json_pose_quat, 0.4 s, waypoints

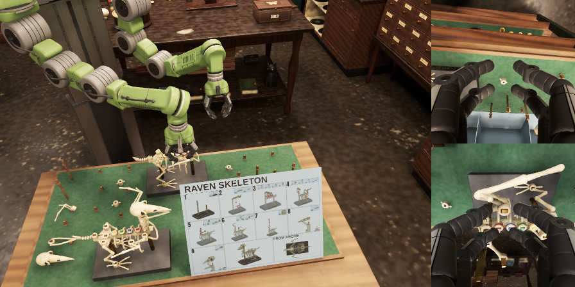R 606 47 201, -15 5 -99, -47 -88 3, 26, tips 18 -21 146, 18 21 147, -18 15 146, -18 -14 146. L 489 300 182, 19 -9 -98, 44 90 0, 24, tips 18 20 147, 18 -20 146, -18 -19 146, -18 19 146. Base. Camera 1314 -307 979, -59 42 -69, 61 79 -4
{"right": {"position": [0.606, 0.047, 0.201], "rotation": [0.005, -0.967, 0.244, 0.078], "gripper": 0.026, "thumb": [0.018, -0.021, 0.146], "index": [0.018, 0.021, 0.147], "middle": [-0.018, 0.015, 0.146], "ring": [-0.018, -0.014, 0.146]}, "left": {"position": [0.489, 0.300, 0.182], "rotation": [0.101, 0.227, 0.968, -0.022], "gripper": 0.024, "thumb": [0.018, 0.020, 0.147], "index": [0.018, -0.020, 0.146], "middle": [-0.018, -0.019, 0.146], "ring": [-0.018, 0.019, 0.146]}, "base": [0.000, 0.000, 0.000]}

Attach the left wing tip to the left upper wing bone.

{"right": {"position": [0.605, 0.047, 0.213], "gripper": 0.024, "thumb": [0.018, -0.020, 0.147], "index": [0.018, 0.020, 0.147], "middle": [-0.018, 0.019, 0.146], "ring": [-0.018, -0.019, 0.146]}, "left": {"middle": [-0.018, -0.020, 0.146], "ring": [-0.018, 0.020, 0.146]}}
